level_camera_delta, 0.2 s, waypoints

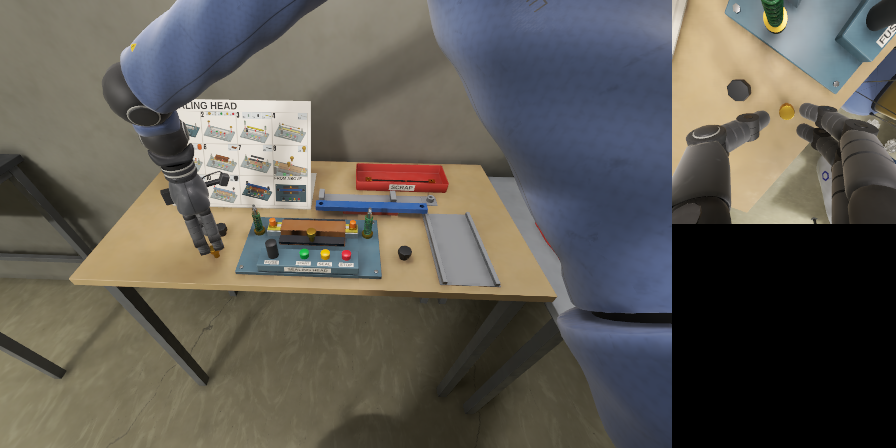R -306 505 484, 0 100 -1, 46 -1 -89, 37, tips 0 -30 176, 15 29 179, -15 29 178. Base. Head -4 43. Camera 571, 0 69 72, 100 0 0

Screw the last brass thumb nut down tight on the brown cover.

R500520498500499500501t500500500i500500500m500500500 B500500501
